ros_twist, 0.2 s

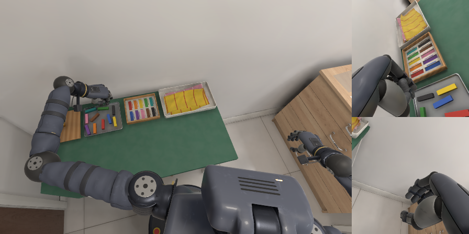R 433 -314 171, 17 4 -99, 96 22 17, 25, tips 15 27 125, 21 67 125, 4 67 125, -12 67 121, -28 69 109. L 425 568 147, 5 4 -100, -62 79 0, 0, tips 21 -44 80, 17 -48 124, 6 -43 74, -10 -40 66, -22 -39 60. Base. Camera 31 143 924, 47 9 -88, 24 -97 3

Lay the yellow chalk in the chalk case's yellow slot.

right_twist: {linear: {x: 0.007, y: 0.012, z: 0.004}, angular: {x: 0.00, y: 0.00, z: 0.02}}
right_gripper: {position: 0.025}
right_thumb: {thumb_x: 0.000, thumb_y: 0.000, thumb_z: 0.000}
right_index: {index_x: 0.000, index_y: 0.000, index_z: 0.000}
right_middle: {middle_x: 0.000, middle_y: 0.000, middle_z: 0.000}
right_ring: {ring_x: 0.000, ring_y: 0.000, ring_z: 0.000}
right_little: {little_x: 0.000, little_y: 0.000, little_z: 0.000}
left_twist: {linear: {x: -0.072, y: 0.051, z: 0.002}, angular: {x: 0.00, y: 0.00, z: 0.11}}
left_gripper: {position: 0.000}
left_thumb: {thumb_x: 0.000, thumb_y: 0.000, thumb_z: 0.000}
left_index: {index_x: 0.000, index_y: 0.000, index_z: 0.000}
left_middle: {middle_x: 0.000, middle_y: 0.000, middle_z: 0.000}
left_ring: {ring_x: 0.000, ring_y: 0.000, ring_z: 0.000}
left_little: {little_x: 0.000, little_y: 0.000, little_z: 0.000}
cmd_vel: {linear: {x: 0.006, y: 0.000}, angular: {z: -0.11}}
